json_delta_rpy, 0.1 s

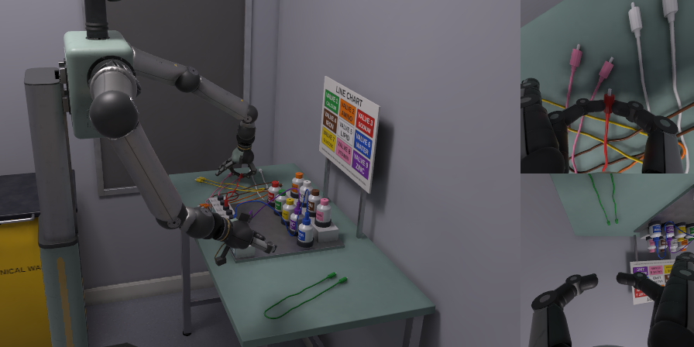R 422 -504 228, 86 20 -47, -23 97 -1, 24, tips 0 -22 129, 23 99 132, 0 20 131, -23 102 129. L 623 387 28, -2 25 -97, 88 -46 -13, 7, tips 0 15 128, 23 -96 134, 0 -10 130, -23 -96 134. Base. Camera -59 -1771 993, 31 87 -39, 95 -32 3

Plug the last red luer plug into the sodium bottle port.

{"right": {"position": {"x": -0.4, "y": 0.2, "z": 0.3}}, "left": {"grip": 0.00, "thumb": {"thumb_x": 0.0, "thumb_y": 2.8, "thumb_z": 2.0}, "index": {"index_x": 0.0, "index_y": 1.9, "index_z": 0.8}, "middle": {"middle_x": 0.0, "middle_y": -5.1, "middle_z": 4.1}, "ring": {"ring_x": 0.0, "ring_y": 1.9, "ring_z": 0.8}}}
